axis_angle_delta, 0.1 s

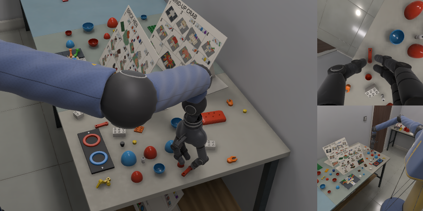R 649 -661 852, 0 0 -100, -3 100 0, 18, tips 0 -21 177, 15 20 178, -15 19 178. Base. Camera -178 -1279 1999, 55 51 -66, 69 -73 1

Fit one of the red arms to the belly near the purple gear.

position: 0.0 0.1 -0.7; rotation: 0.12 0.15 0.98 0.3; gripper: 1.8; thumb: 0.0 0.0 0.0; index: 0.0 0.0 -0.1; middle: 0.0 0.0 0.0
base: 0.0 0.0 0.0
